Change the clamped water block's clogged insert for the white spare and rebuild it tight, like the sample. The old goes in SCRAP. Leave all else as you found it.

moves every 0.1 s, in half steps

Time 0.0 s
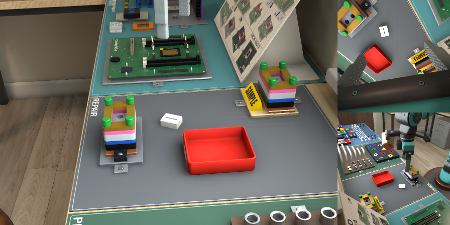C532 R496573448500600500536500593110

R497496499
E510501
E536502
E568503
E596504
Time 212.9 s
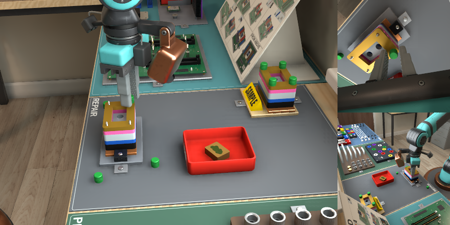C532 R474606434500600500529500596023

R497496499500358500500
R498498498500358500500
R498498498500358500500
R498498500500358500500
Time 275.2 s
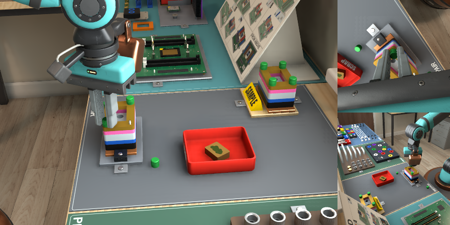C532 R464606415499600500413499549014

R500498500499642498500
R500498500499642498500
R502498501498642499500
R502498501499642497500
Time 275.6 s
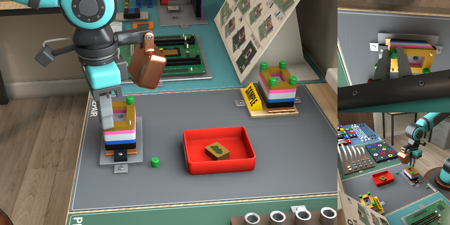C532 R464606415499600501476499597014

R502498500499642498500
R502498500500642498500
R502498500500642498500
R502498499499626498500
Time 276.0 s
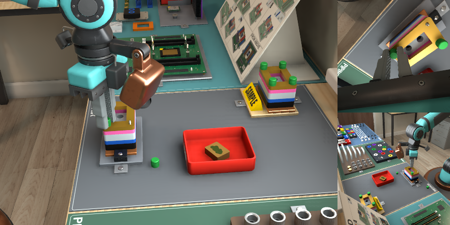C532 R464606415500600501554499584014

R500498500499596498500
R500498500500570500500
R497498500500472500500
hold
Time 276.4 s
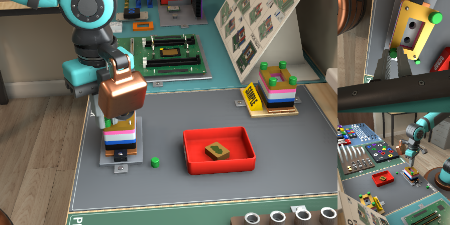C532 R464606415500600500583500555014

hold
hold
hold
R497498500501542499500
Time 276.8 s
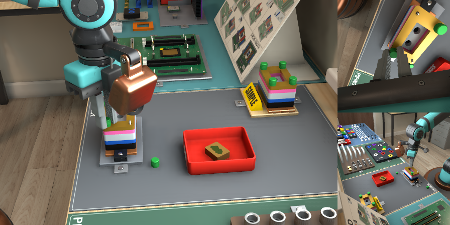C532 R464606415500600500570500571013

R497498500501586499500
R496498502500620500500
R497498501500622500500
R497498501500590500500
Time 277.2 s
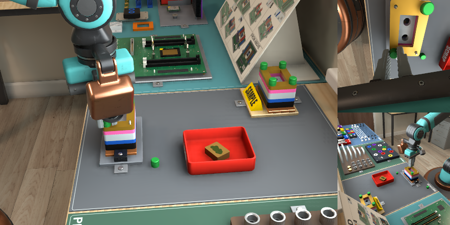C532 R464606415501600500597499524014

hold
hold
hold
hold
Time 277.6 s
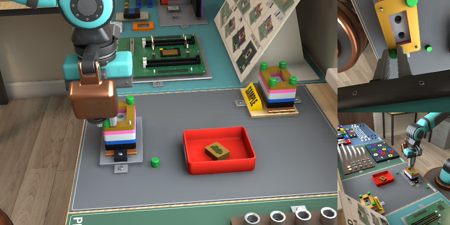C532 R464606415501600500600499503014

hold
R498498500500502500513
hold
hold
hold
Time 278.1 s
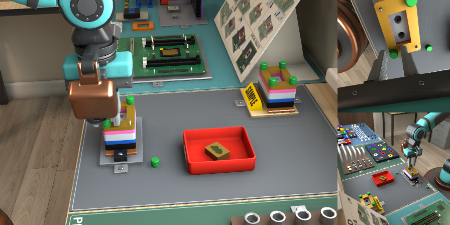C532 R464606415501600500600499502027

hold
hold
R498476500500476500500
R496458510500452500500
R489456558500426500500
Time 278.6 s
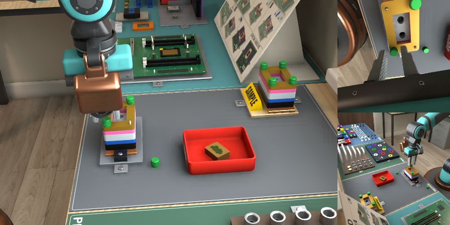C532 R464602416501600500598499518027

R479472610500410500500
R475488642500400502500
R473496646501398503500
R474500642502396501500
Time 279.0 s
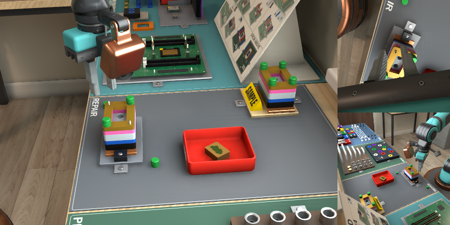C532 R461600438500600499573501568027

R475508634503396500500
R479538607503398500500
R486570575503402501500
R491584540503416501500
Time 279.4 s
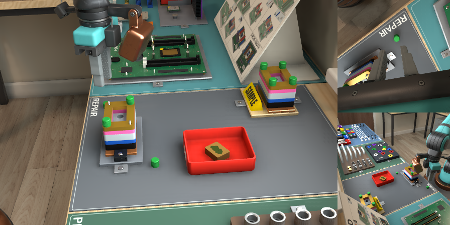C532 R458607455500600500524500597027

R495574516502434499500
R497548505502460500500
R498522500
hold
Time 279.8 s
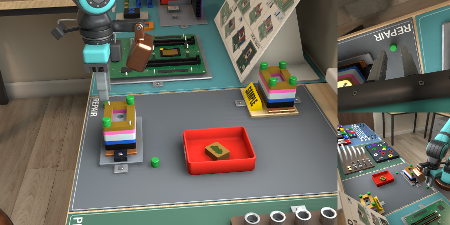C532 R457615457500600500501500600027

hold
hold
R498516498
R498532498
R498538498
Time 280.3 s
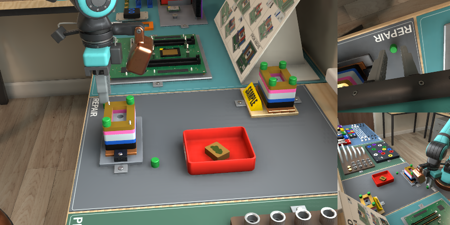C532 R457618457500600501501499600027

R498532500
R498520500
hold
R498500498
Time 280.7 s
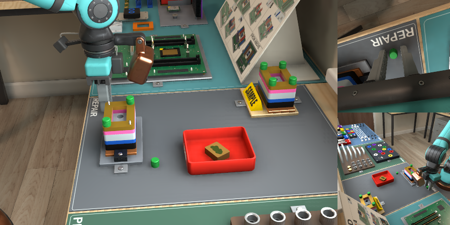C532 R458622457499600500501500600027

hold
hold
hold
R498498500500500500473
hold
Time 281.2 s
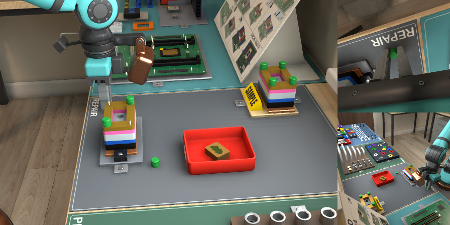C532 R458622456500600500501500600014

hold
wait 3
R498470498500496500500
R498444498500484500500
R498428498500448498500
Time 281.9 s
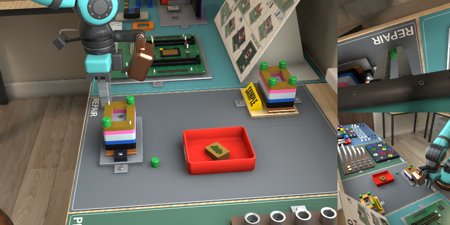C532 R458619456499600500498500600014

R498432500500410500500
R500436500500382500500
R499440498500370500500
R501442487500366500500
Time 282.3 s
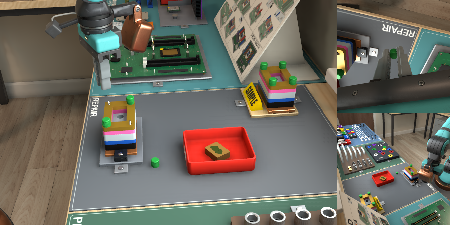C532 R458608456500600500443500582014

R503450475500366500500
R506462463500368500500
R509474456500370500500
R511486448500370500500
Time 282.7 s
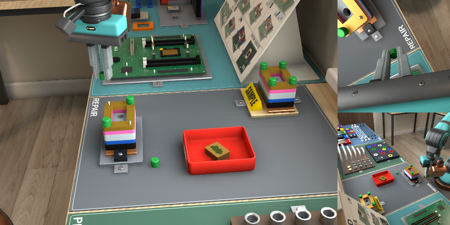C532 R459601452500600500402500520014

R511494445500370500500
R511496444500372500500
R512498443500372500500
R512498445498372499500
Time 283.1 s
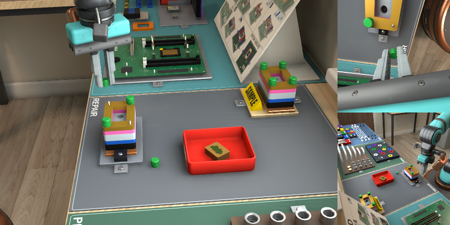C532 R461601444500600500410500457014

R511502446498372499500
R510504453499388499500
R507508464500408500500
R504508478498438501500
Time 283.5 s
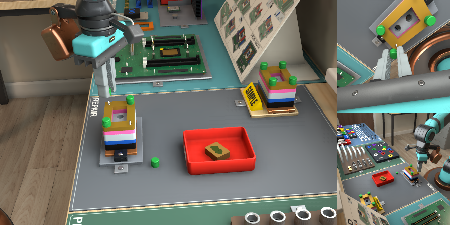C532 R463602434500600500464500407014

hold
hold
hold
hold
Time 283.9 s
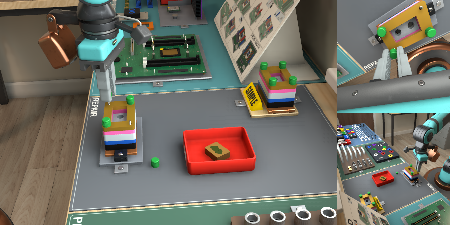C532 R463603433500600499478499403014

R498500498
R498502498
R498506498
R498508498
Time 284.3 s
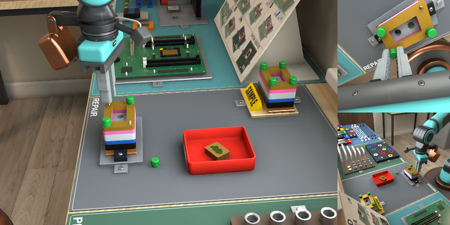C532 R463603433500600499478499403014

R498510500
R498508500
R498506500
R498502498
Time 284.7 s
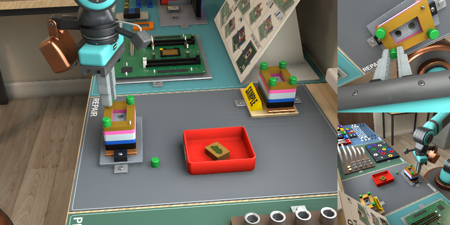C532 R463605433500600499478499403014

hold
hold
R498500498500546500500
R498500498500590498500
R498500499499626498500
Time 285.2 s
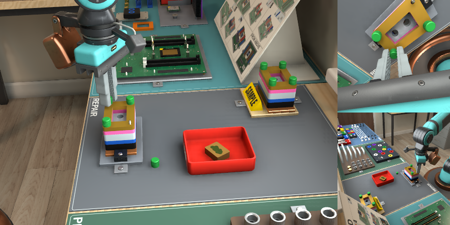C532 R463605433500600499451499413014

R497500499502638499500
R497500500502642499500
R499500499501644499500
R498500499500644500500
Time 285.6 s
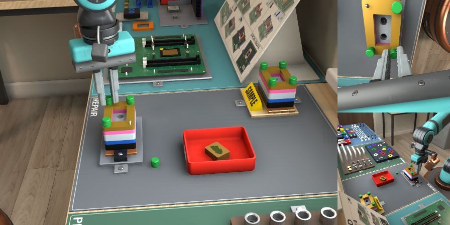C532 R463605433500600500403500476014

R498500499500644500500
R498500500500644500500
R498500500500644500500
R500500500499644498500
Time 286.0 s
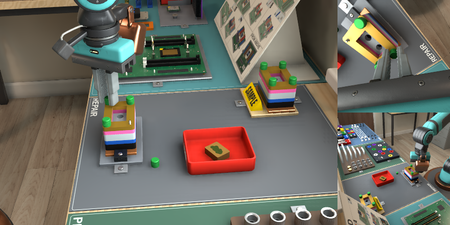C532 R463605433499600500416499554014

R500500500499644498500
R500500500499644498500
R500500500500644500500
R500500500500644500500
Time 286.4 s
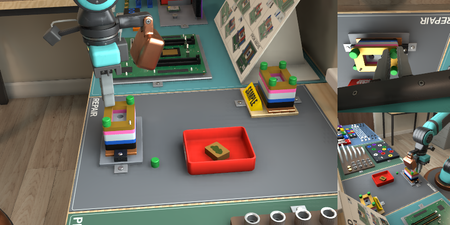C532 R463605433499600500483499598014

R500500500500644500500
R500500500500644500500
R500500500498644498500
R499500498497644499500
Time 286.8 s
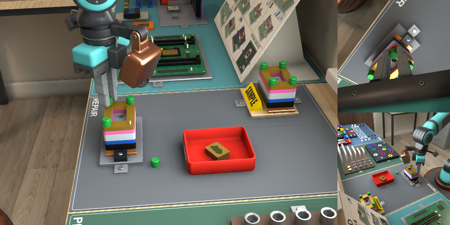C532 R463605433500600501560500580014

R499500498499644498500
R499500499500644500500
R498500499500644500500
R498500499500644500500
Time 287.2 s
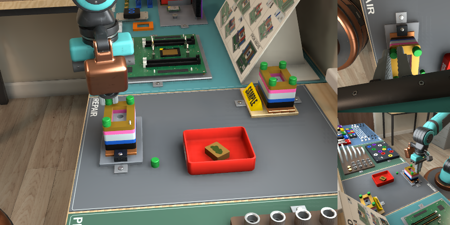C532 R463605433500600500598500520014

R498500498500644500500
R500500498500644500500
R500500498500638500500
R499500498500600500500
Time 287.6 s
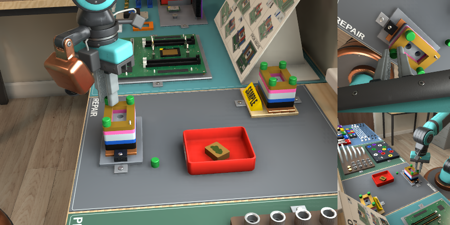C532 R463605433500600500582500443014

hold
hold
hold
hold
R499500499500502500500
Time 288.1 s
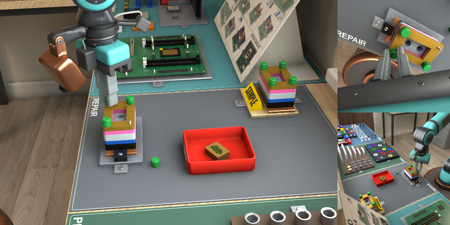C532 R463605433500600500566500425014

hold
hold
hold
R498498499
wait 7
R498498499500454500510
R498500499500408500508
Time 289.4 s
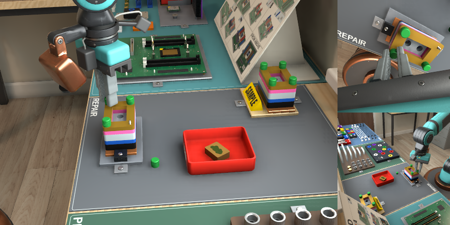C532 R463605433500600500570500428015

R499500499500374500500
R497500500500362500500
R497498499500358500500
R498498501500358500500
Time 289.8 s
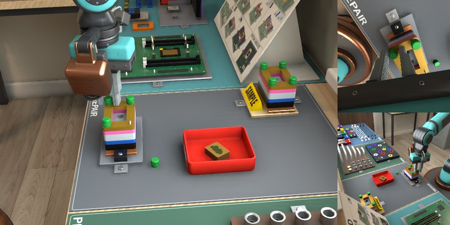C532 R463606433500600500600500495022

R498496500500358498500
R498496500500358498500
R496496499501358498500
R498498499500356500500
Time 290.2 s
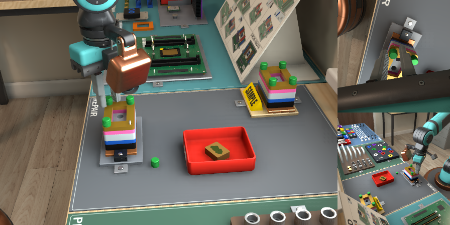C532 R463606433500600500572500570022

R499498499500356500500
R497498499500358500500
R497496499500358500500
R498496498502358500500
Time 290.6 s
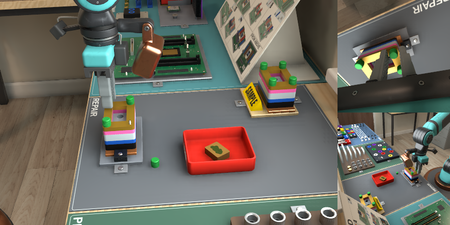C532 R463606433500600500498500600022

R498496498502358500500
R498498500500358500500
R498498499500358500500
R497498500500356500500
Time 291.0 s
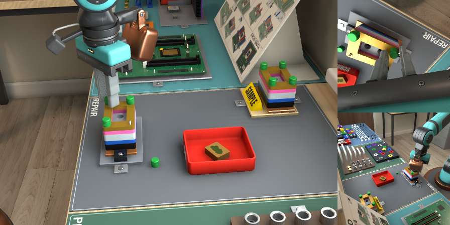C532 R463606433500600500425500567022

R499498499500356500500
R497498499500358500500
R497496499500358500500
R498496498500358500500
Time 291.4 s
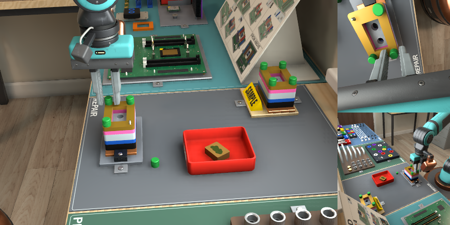C532 R463606433500600499400500490022

R498496498500358500500
R498498499500358500500
R498498499500358500500
R498498499500364500500
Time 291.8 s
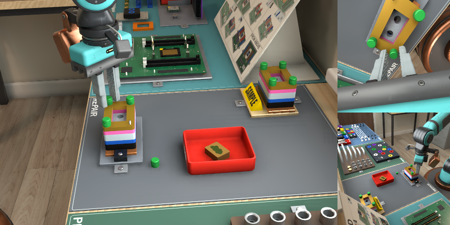C532 R463605433500600500439500421022

R499498498500402500500
hold
R498498501
hold
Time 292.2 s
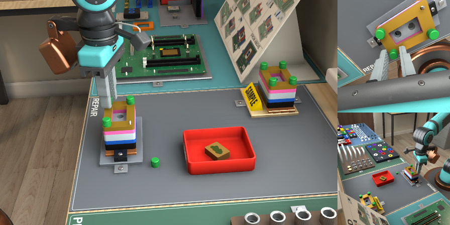C532 R463606433500600500477500403022

hold
R498496500500500500500
R498496498500524500478
R498498498500568500500
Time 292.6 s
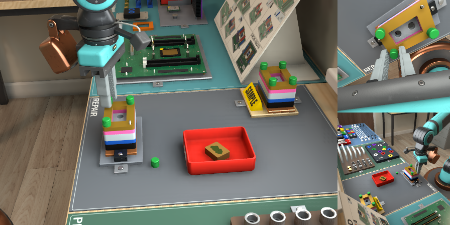C532 R463605433500600500471500404014

R498498499500608500500
R497498499500632500500
R497498499500640500500
R497498500500642500500
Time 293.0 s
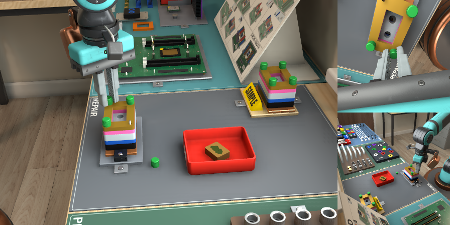C532 R463605433500600500420500440013

R497498500500642500500
R498498499500642500500
R498498500500642500500
R498498500500642500500
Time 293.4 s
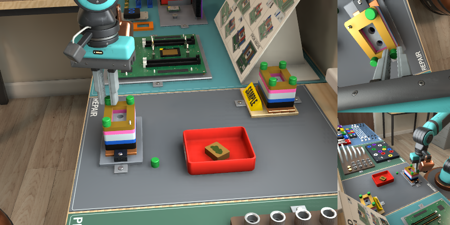C532 R463605433499600500404499527013

R500498500500644500500
R500498500499644498500
R500498500499644498500
R500498500500642497500
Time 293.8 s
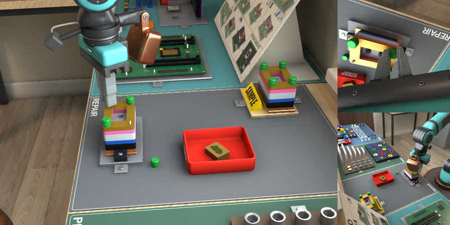C532 R463605433499600500455500589013

R500498500499642497500
R500498500501642498500
R500498500500642500500
R500498500500642500500
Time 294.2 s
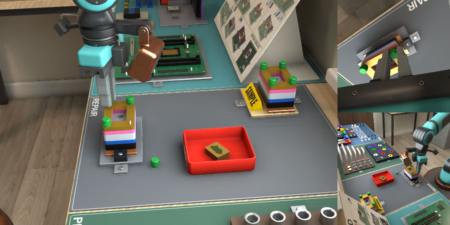C532 R463605433499600501534500594013

R500498500500642500500
R499498498499642498500
R499498498499642498500
R498498499498644499500
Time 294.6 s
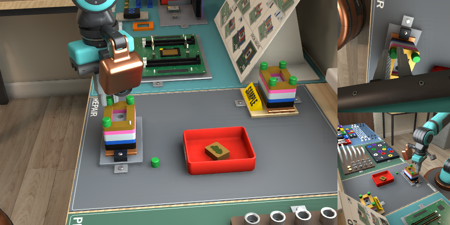C532 R463605433500600501592499539013

R499498497500644500500
R499496497500644500500
R500496498500642500500
R500496498500642500500
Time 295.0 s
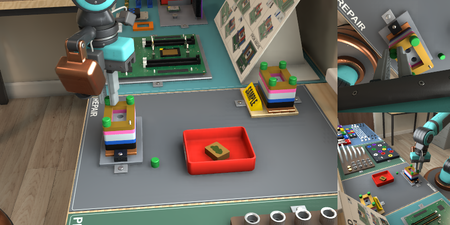C532 R463606433501600500591500459013

R499496498500618500500
R499496498500574500500
hold
hold
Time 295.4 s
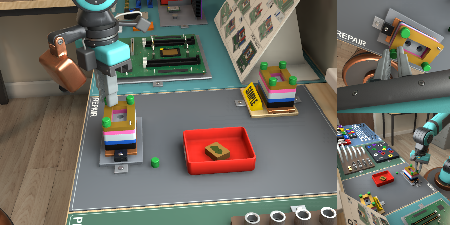C532 R463606433501600500566500425013

hold
R498496499500500500500
R498496499500492500510
R498496499500454500509
R499496499500410500500
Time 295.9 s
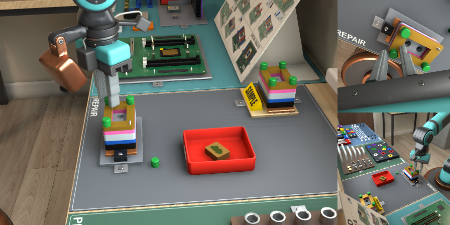C532 R463605433500600500571500429023

R497498500500378500500
R497498500500364500500
R497498499500358500500
R498498499500358500500
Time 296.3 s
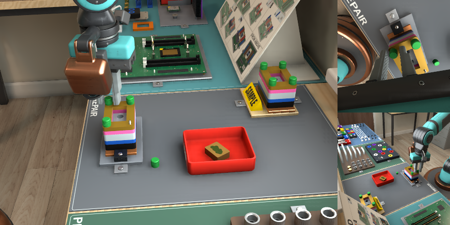C532 R463605433500600500600500495022

R498498500500358500500
R498498500500358500500
R498498499501356498500
R498498499501356498500
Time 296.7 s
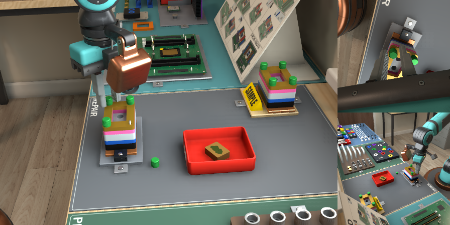C532 R463605433500600500572500570022

R496498499501358499500
R497496499500358500500
R497496499500358500500
R498496498500358500500
